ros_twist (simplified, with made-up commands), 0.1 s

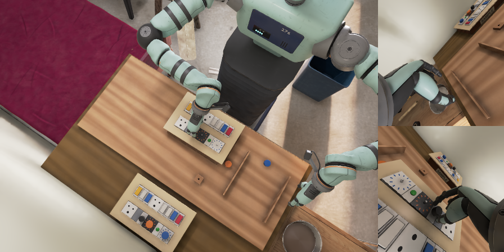R 495 -58 91, 1 1 -100, 100 0 1, 6, tips 0 26 104, 26 51 105, 6 38 58. L 512 351 170, 0 0 -100, -100 1 0, 36, tips 13 -6 104, 13 -73 105, 5 -37 63. Base. Camera 708 57 1107, -20 -13 -97, -55 83 0

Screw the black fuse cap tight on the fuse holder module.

right_twist: {linear: {x: 0.000, y: 0.000, z: 0.000}, angular: {x: 0.00, y: 0.00, z: 0.00}}
right_gripper: {position: 0.000}
right_thumb: {thumb_x: 0.043, thumb_y: 0.041, thumb_z: -0.010}
right_index: {index_x: -0.026, index_y: -0.042, index_z: -0.020}
right_middle: {middle_x: 0.000, middle_y: 0.000, middle_z: 0.000}
left_twist: {linear: {x: 0.000, y: 0.000, z: 0.000}, angular: {x: 0.00, y: 0.00, z: 0.00}}
left_gripper: {position: 0.036}
left_thumb: {thumb_x: 0.000, thumb_y: 0.000, thumb_z: 0.000}
left_index: {index_x: 0.000, index_y: 0.000, index_z: 0.000}
left_middle: {middle_x: 0.000, middle_y: 0.000, middle_z: 0.000}
cmd_vel: {linear: {x: 0.000, y: 0.000}, angular: {z: 0.00}}
